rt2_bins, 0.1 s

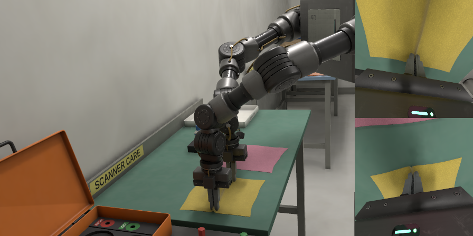R 503 34 13, 0 0 -100, -86 52 0, 3. L 617 214 14, 1 1 -100, -85 52 -1, 3. Base. Camera 874 1342 625, -14 -95 -27, -98 18 -10

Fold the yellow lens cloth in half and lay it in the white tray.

0 128 128 128 128 128 128 254 128 128 128 128 128 128 255 128 128 128
